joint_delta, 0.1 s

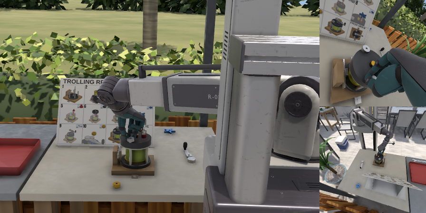R joints -59 82 106 -37 -85 98, 450 453 137, 1 1 -100, 82 -57 0, 0, tips 23 45 117, 23 53 120, 8 64 123, -8 29 68, -16 30 59. Torso joints 697. Base. Camera -757 324 621, 96 2 -29, 3 -100 3

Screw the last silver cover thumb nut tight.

R507506545545348692500t496507496i499499499m498484493r500500497l500500499 B500500500
